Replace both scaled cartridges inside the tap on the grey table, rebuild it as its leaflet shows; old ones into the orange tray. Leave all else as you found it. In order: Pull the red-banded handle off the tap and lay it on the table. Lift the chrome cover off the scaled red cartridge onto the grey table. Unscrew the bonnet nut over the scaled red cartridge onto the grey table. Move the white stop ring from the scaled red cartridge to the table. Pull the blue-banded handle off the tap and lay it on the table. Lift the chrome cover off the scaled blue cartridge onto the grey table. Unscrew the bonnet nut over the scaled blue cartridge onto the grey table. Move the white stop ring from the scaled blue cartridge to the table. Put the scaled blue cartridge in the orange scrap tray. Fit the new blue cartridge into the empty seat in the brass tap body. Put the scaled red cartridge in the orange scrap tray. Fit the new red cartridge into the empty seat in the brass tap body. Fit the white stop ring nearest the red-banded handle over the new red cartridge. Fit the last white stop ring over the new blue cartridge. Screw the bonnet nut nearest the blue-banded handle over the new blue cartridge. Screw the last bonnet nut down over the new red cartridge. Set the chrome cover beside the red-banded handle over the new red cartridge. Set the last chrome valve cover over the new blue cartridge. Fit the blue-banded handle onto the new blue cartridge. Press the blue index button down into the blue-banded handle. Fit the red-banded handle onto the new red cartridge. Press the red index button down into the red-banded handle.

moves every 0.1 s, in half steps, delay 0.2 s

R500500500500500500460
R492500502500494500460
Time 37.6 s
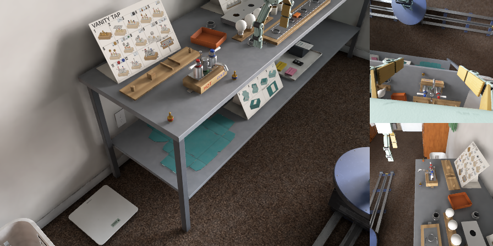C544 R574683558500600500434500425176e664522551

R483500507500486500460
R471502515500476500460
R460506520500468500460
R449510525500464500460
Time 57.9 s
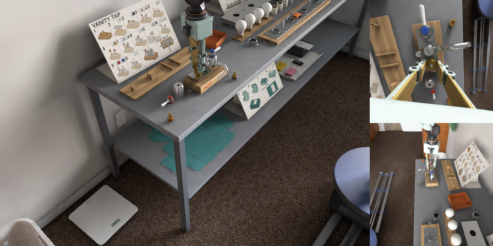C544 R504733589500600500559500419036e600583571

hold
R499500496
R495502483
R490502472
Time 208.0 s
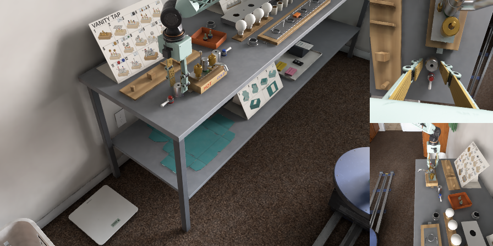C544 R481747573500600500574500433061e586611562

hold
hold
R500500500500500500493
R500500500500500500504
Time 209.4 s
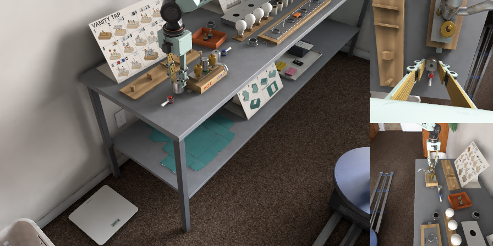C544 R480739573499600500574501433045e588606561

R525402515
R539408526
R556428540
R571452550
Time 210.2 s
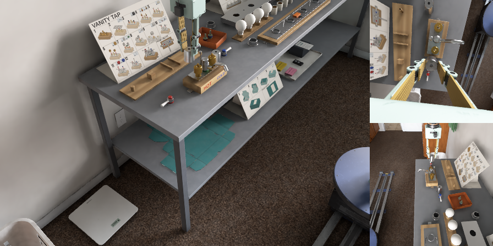C544 R497707584499600500574501433045e605575567

R506560505
R500544500
R499520498
R500506500
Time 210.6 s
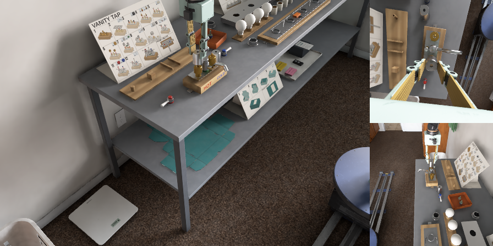C544 R504716589501600500575499433045e606575570

hold
hold
R500504500
R500508500
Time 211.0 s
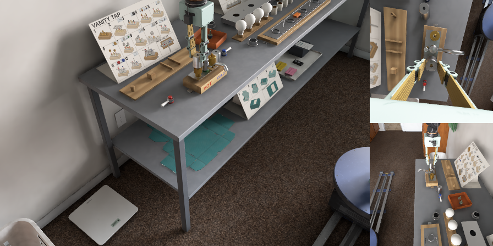C544 R504719589500600500575500433045e605576570

R500518500
R500528500
R499536498
R500538500
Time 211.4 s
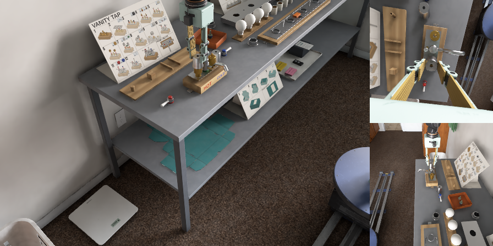C544 R504721589500600500575500433045e604577570

R500538500
R498536501
R498528501
R500520500
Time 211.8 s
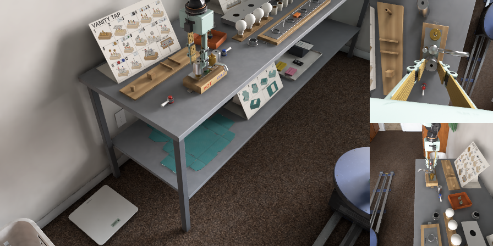C544 R504728589501600500575500433045e602581571

R502510499
hold
hold
R500502500500500500515
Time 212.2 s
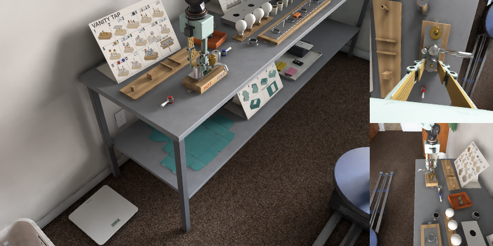C544 R504733589500600500574500433045e600583571

hold
R500500500
hold
hold
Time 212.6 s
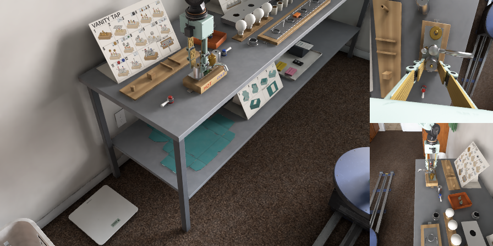C544 R504733589500600500575500433054e600583571

hold
hold
hold
R500478500
R501454502
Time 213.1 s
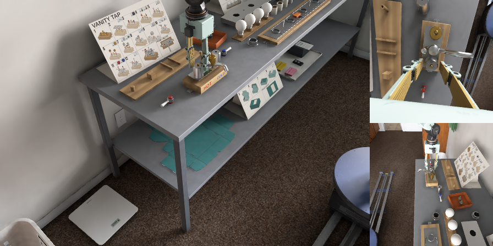C544 R504733589500600500575500433060e601583571

R504422505
R506408515
R518412541
R532432566
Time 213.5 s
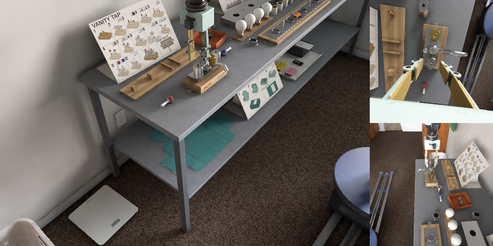C544 R504722590500600501575501433060e603578570

R542464588
R547486597
R550500600
R548504600499500498500
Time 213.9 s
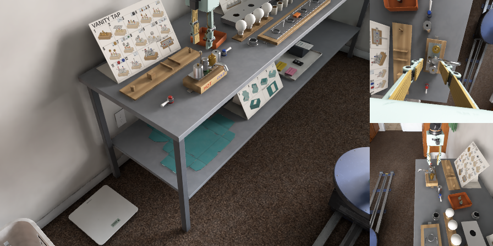C544 R511709604499600500575501433060e611569576

R548508600
R545522597
R541550582
R533574563
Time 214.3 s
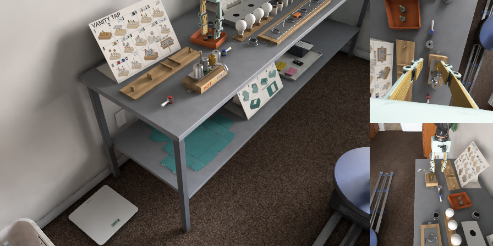C544 R521711625500600499575500433060e617567589

R521594542
R511594524
R503574510
R501550502
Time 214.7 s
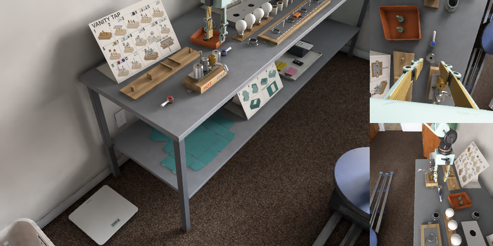C544 R527727637500600499575499433060e616573599

R502522499
hold
hold
hold
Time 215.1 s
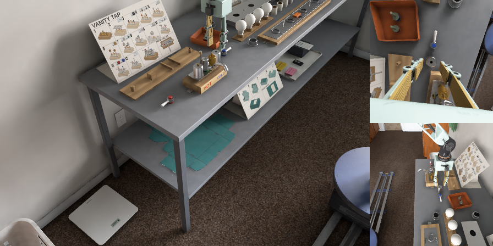C544 R527736638500600500575499433060e613579601

hold
R499514498
R499530498
R500544500
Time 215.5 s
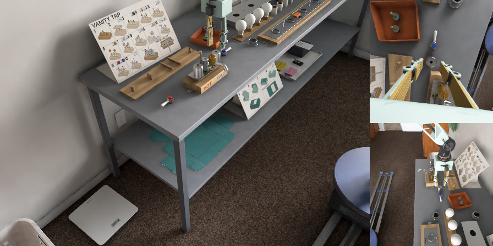C544 R527736638500600500575500433060e613579601

R498546501
R498536501
R500526500
R502510499
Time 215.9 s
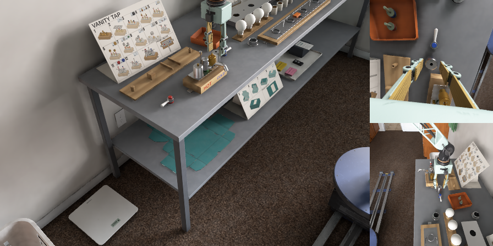C544 R527745638500600500575500433060e610583602

hold
hold
R500498500500500500479
hold
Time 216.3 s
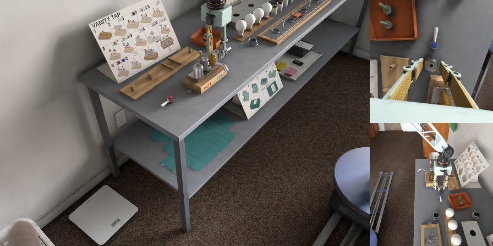C544 R527747638500600500575500433060e609585602

hold
hold
hold
hold
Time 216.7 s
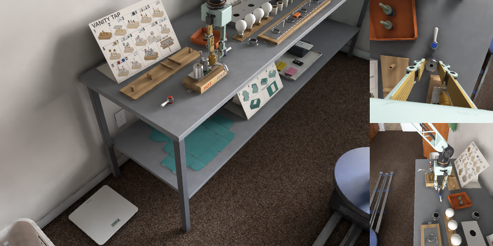C544 R528747638500600500575500433046e609585602

R500502500500500500493
R500502500500500500504
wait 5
R500480500
R500456500
R500422500
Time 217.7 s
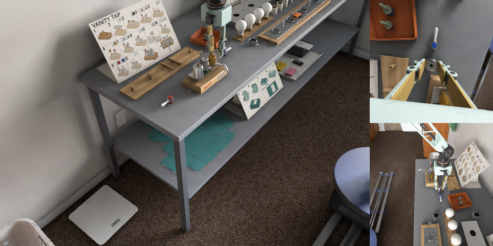C544 R528747638500600500575499433045e609585602

R499406498
R498394492
R495392485
R493400469
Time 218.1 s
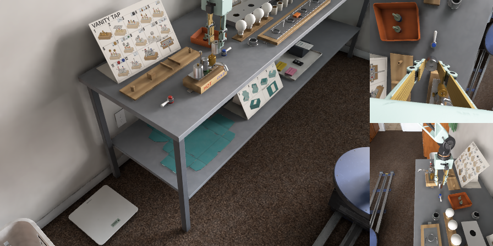C544 R527727637499600500575501433045e616574599

R489410449
R484434425
R479458408
R477486400
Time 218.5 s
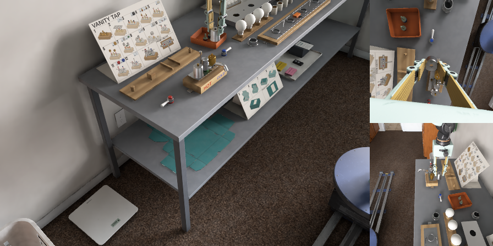C544 R525708627500600500574501433045e620564591

R479508406
R484538438
R493560471
R498560492
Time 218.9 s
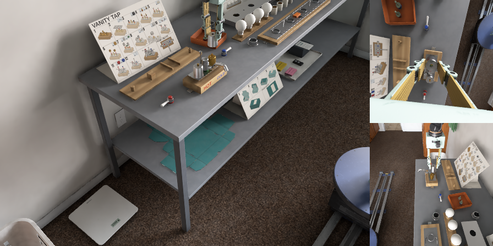C544 R521708610501600501575500433045e618562582

R499544498
R501522502
hold
hold
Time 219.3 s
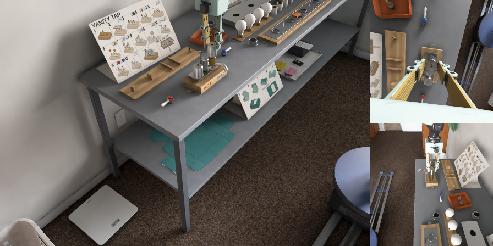C544 R521719608501600500575499433045e614567581

hold
R500502500
R500506500
R500518500
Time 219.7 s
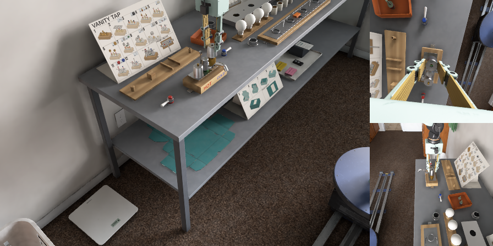C544 R521719608500600500575500433045e614568581

R500530500
R500538500
R500538500501500502500
R500536500
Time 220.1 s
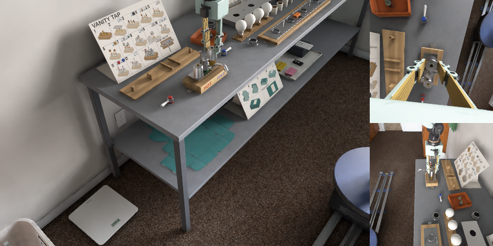C544 R521723608501600500575499433045e613569582

R500534500
R500528500
R500522500
hold
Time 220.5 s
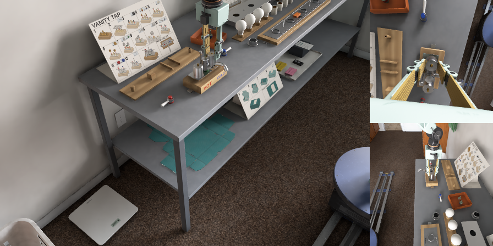C544 R521731608500600500575500433045e610573582

R500504500
hold
hold
R500502500500500500515
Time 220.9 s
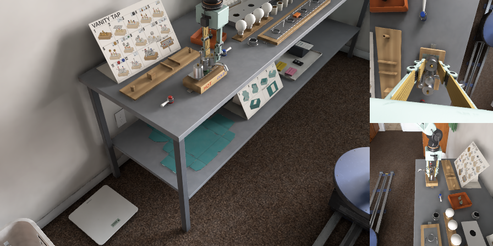C544 R521733608500600500575500433045e609574583

R500500500
hold
hold
hold
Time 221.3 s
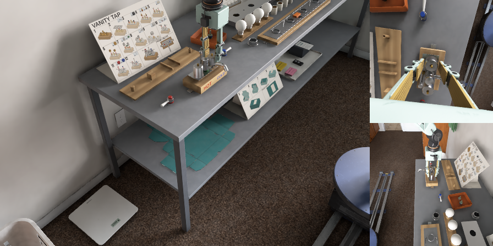C544 R521733608500600500575500433060e609574583

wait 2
R500478500
R500454500
R503430503
R506428513499500498482
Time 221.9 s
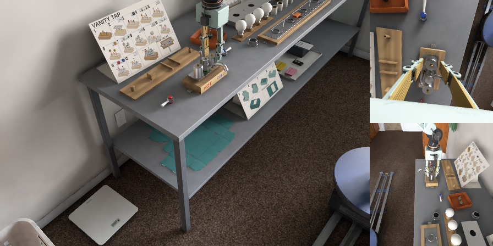C544 R521730608500600500575500433060e610574583

R519446542
R530472574
R541494596
R545500603
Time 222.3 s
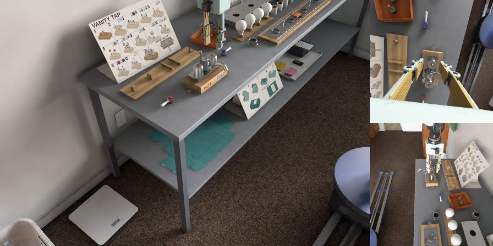C544 R523717614500600500575500433051e615566583

R545506603
R545516602
R539542591502500499500
R533566576
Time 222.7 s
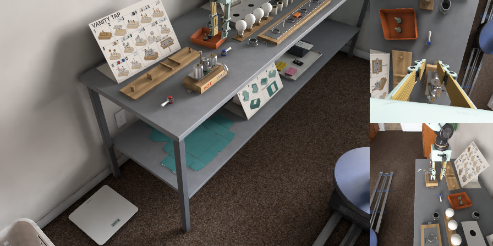C544 R533718638500600499575499433042e621566599

R521586550
R513592530
R505576511
R501552504
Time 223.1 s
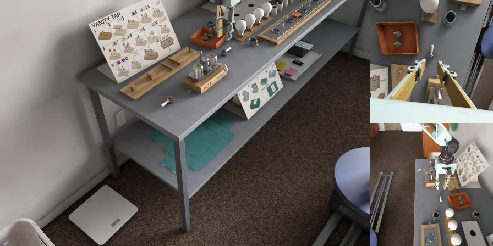C544 R538732649500600498575499433042e620572607

R500520500
R500508500
hold
hold
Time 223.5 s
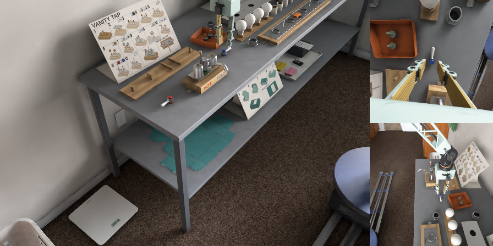C544 R539741650500600500575499433042e617579609

R500518500
R500536500
R500552500
R500554500
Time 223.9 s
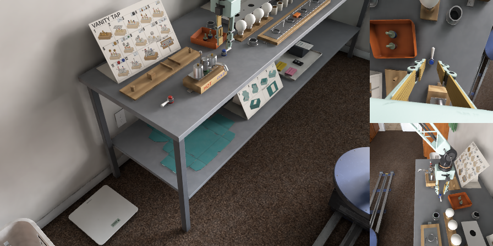C544 R539743650500600500575500433042e617579609

R500544500
R500532500
R500512500
hold
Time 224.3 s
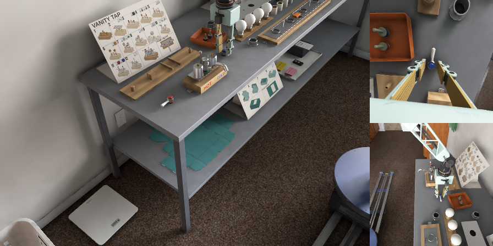C544 R539754650501600500575499433042e613586611

hold
R500500500500500500473
hold
hold
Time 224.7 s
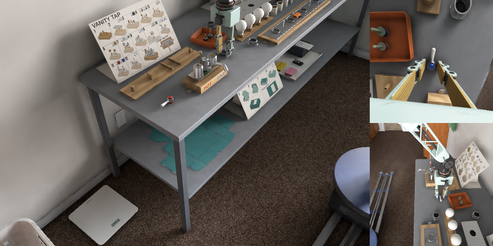C544 R539755650500600500575500433042e613587612

hold
hold
hold
hold
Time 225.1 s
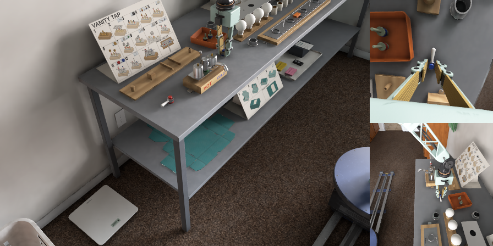C544 R539755650500600500575500433027e612587612

hold
R500480500
R500458500
R499428498
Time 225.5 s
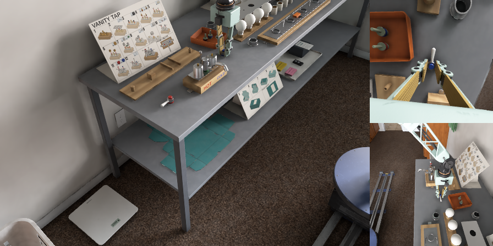C544 R539755650500600500575500433027e612587612

R496410495
R495400485
R488402474
R481416456
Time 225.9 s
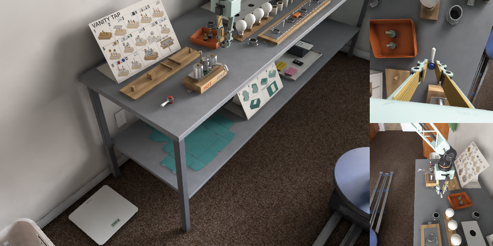C544 R538739650499600500575501433027e617578609

R473432435
R464456419
R459480410
R457494404
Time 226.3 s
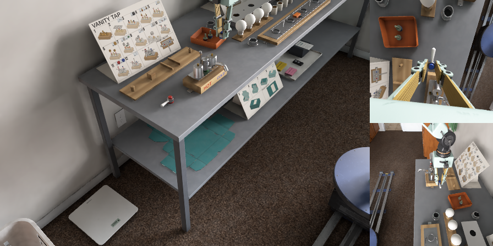C544 R534722639500600500575500433027e621568601

R460500406
R461502409
R466504418
R474508441
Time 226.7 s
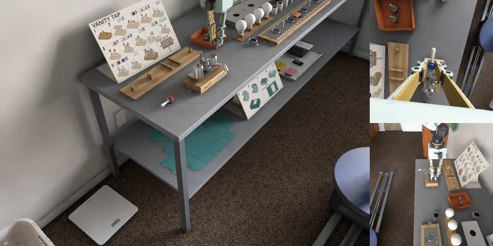C544 R525721619501600501575500433027e616568589

R484510465
R492510486
R499504496
hold
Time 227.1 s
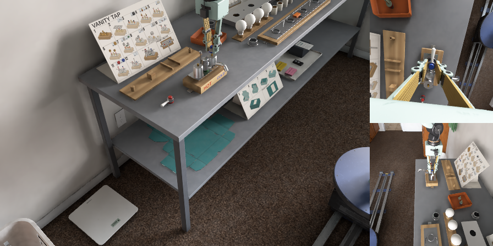C544 R521723608501600501575500433027e613569581

hold
R500500500
R500502500
R501506502
R501510502
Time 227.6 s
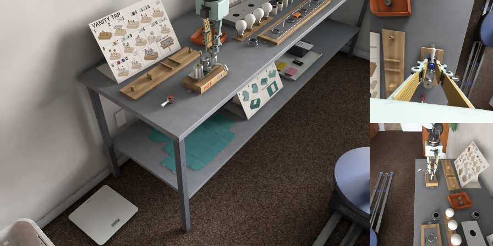C544 R521723608500600500575500433027e613569582

R501510502
R500510500
R500510500
R500512500
